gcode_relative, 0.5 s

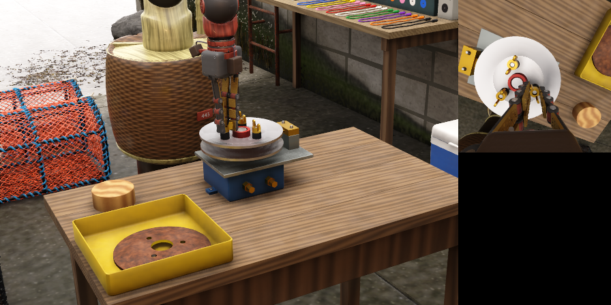R 635 -275 170, 1 -1 -100, 19 -98 1, 19. Base. Camera 1846 -1271 727, -71 59 -37, 65 76 -4

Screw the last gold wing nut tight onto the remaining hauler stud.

G91 G1 X0.1 Y0.1 Z-0.3 A0.4 B0.2 C-60.4 S0.0
